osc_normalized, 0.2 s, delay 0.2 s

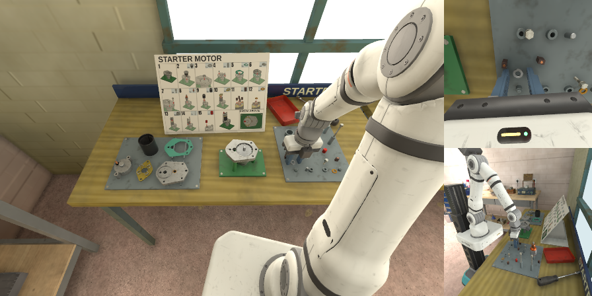R 450 6 12, 0 0 -100, 35 -94 1, 32. Camera -3 167 605, 60 14 -79, 23 -97 0

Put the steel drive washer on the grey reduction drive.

[0.000, 0.000, 0.000, 0.000, 0.000, 0.000, 1.00]
